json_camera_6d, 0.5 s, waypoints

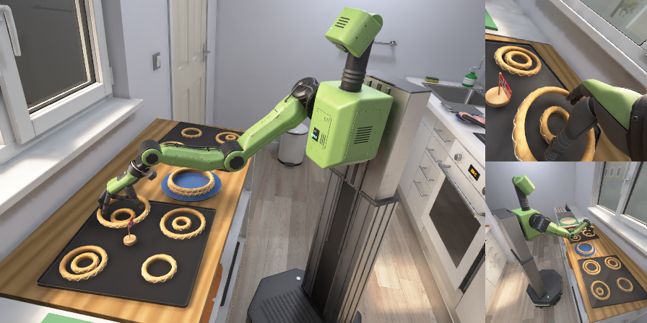R -405 157 1106, -8 87 49, -95 8 -30, 96, tips 22 -19 120, 21 102 125, 4 100 126, -9 28 91. Base. Camera 758, 7 -87 -49
{"arm": {"position": [-0.405, 0.157, 1.106], "rotation": [0.304, 0.492, -0.816, -0.949, 0.081, -0.305], "gripper": 0.096, "thumb": [0.022, -0.019, 0.120], "index": [0.021, 0.102, 0.125], "middle": [0.004, 0.100, 0.126], "ring": [-0.009, 0.028, 0.091]}, "base": [0.000, 0.000, 0.000]}

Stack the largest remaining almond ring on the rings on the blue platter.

{"arm": {"position": [-0.392, 0.110, 1.082], "rotation": [0.303, 0.494, -0.815, -0.948, 0.072, -0.309], "gripper": 0.096, "thumb": [0.024, -0.030, 0.115], "index": [0.021, 0.106, 0.125], "middle": [0.004, 0.106, 0.125], "ring": [-0.009, 0.029, 0.091]}, "base": [0.000, 0.000, 0.000]}
